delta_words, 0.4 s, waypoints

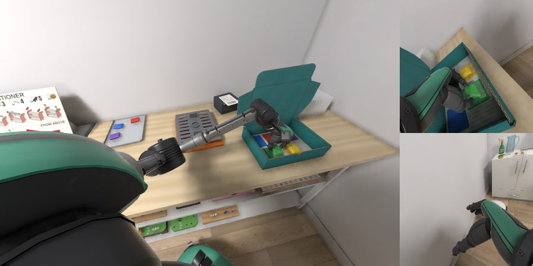R 503 372 -101, 71 64 28, 36 1 -93, 96, tips 15 -12 123, 21 106 124, 4 106 125, -13 107 122, -28 104 102. L 277 436 364, -1 100 1, -98 -1 -20, 16, tips 15 -24 125, 15 -67 126, 6 -43 73, -10 -41 65, -21 -40 58. Base. Head 38 36. Camera 472, -6 67 74, 100 8 0

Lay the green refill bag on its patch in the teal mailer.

R right 0 L down 12 tipaway 0 close 15t500497500i500503500m500500500r500500499l500500499 B500500500 E499500
